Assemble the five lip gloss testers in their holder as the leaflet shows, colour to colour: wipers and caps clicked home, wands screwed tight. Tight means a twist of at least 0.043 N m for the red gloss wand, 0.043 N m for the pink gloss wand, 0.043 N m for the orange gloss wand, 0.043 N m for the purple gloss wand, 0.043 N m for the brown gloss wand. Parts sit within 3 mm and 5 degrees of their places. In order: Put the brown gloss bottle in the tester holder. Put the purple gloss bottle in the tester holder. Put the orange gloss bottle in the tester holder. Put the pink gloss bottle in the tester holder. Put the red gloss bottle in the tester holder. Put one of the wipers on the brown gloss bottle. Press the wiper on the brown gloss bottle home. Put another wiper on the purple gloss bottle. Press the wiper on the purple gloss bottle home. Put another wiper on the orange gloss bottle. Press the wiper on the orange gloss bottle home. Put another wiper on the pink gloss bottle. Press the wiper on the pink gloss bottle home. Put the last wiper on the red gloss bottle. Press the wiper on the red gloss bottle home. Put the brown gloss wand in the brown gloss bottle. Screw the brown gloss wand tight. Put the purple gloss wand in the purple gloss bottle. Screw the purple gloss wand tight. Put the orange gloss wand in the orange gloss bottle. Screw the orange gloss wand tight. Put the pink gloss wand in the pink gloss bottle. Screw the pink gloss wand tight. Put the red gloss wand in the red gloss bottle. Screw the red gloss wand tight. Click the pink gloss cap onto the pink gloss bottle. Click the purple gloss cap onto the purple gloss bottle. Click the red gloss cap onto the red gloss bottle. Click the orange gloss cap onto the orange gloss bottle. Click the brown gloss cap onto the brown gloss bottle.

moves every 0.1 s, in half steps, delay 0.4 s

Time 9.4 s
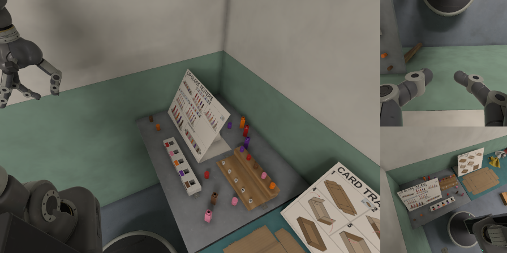C546 R370597390500600500407500464033t500471676i530616665m500527678r470616665e397514299

B511500499
B504500498
B501500492
B502500484
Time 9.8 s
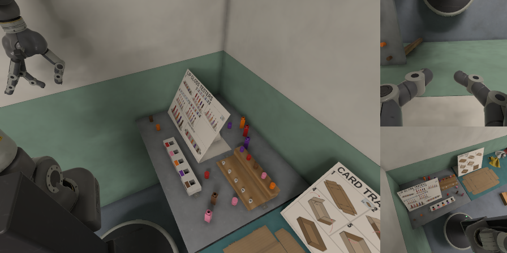C546 R366597404500600500406500465033t500471676i530616665m500527678r470616665e393514311

B504500475
B506500466
R502500500 B507500459
B508499452
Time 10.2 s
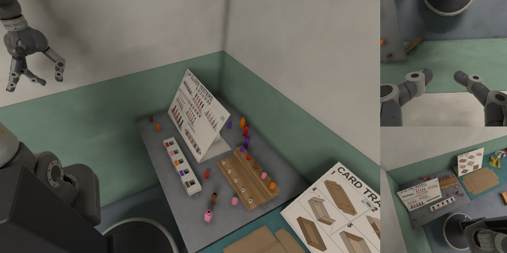C546 R367597406500600500406500466033t500471676i530616665m500527678r470616665e392514312

B509499445
B511499440
B512499434
R502500502 B513499429
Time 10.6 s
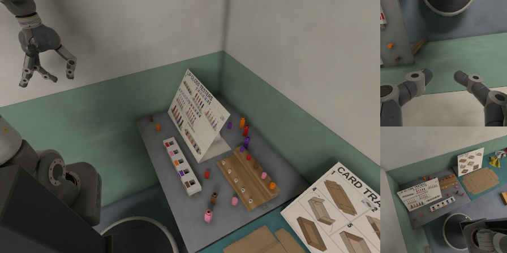C546 R378597412500600500403500477033t500471676i530616665m500527678r470616665e393514316

B513499426
B513499423
B514499421
B514499420
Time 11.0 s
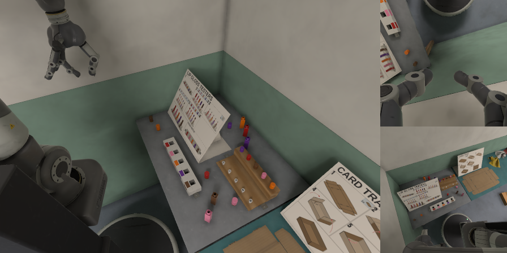C546 R399597418500600500400500496033t500471676i530616665m500527678r470616665e396514322

B514499420
B514499420
B514499422
B513499425
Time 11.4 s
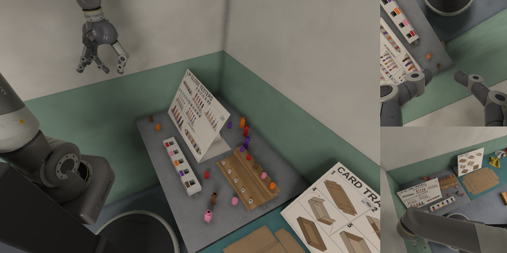C546 R427597421500600500402500520033t500471676i530616665m500527678r470616665e400514328

B513499428
B512499433
B510499439
B509499445
